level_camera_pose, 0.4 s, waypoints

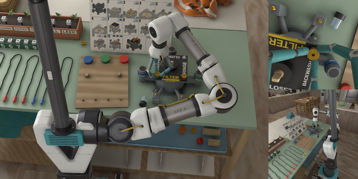R 77 1277 979, 0 100 1, -93 -1 37, 19, tips 0 -16 198, 16 4 199, -11 10 198. Base. Camera 1411, -2 82 57, 100 2 0
R519819495500600501407499537019t500500500i500500500m500500500 B500500500

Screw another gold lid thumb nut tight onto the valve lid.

R519819494500600501424499565022t500526490i464486483m524475486
